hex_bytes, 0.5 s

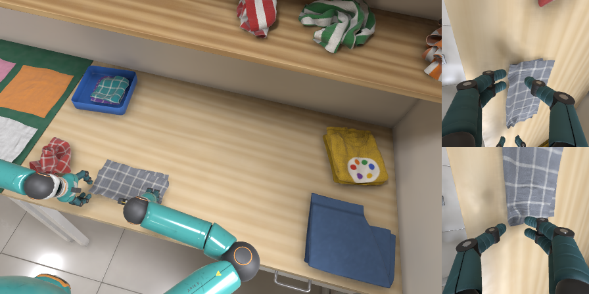R -178 1006 391, -1 91 42, 19 -41 89, 30, tips 0 -24 146, 12 23 146, -12 23 147. L -406 1004 445, 18 91 38, 20 -41 89, 30, tips 0 24 145, 12 -23 147, -12 -23 147. Base. Camera 1842, 5 84 53, 100 -6 0

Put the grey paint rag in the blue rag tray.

79B9576E597F826816B8A8007E980080081780080081680180995C70B99B81E78FB668008318018007D08028007EB801800800800
